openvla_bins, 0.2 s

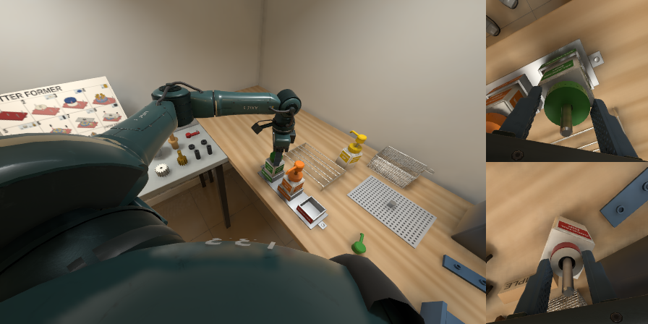R 719 337 271, 1 68 74, -26 -71 65, 35. L 125 -21 607, 0 69 72, 10 -72 69, 57. Base. Camera 540, 0 -69 -73

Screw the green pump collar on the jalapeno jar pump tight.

128 128 128 128 128 128 76 128 128 128 128 127 127 93 128 128 128
